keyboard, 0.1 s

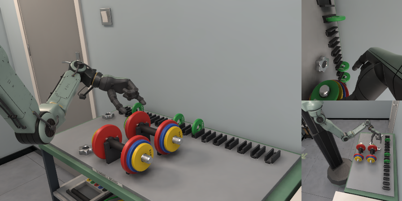R -105 409 1118, 58 60 -55, 70 -1 72, 58, tips 19 4 148, 19 109 150, 8 52 89, -13 48 79. Base. Camera 554, -3 33 94, 100 8 0

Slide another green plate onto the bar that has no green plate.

> d22 r2 w8 x1
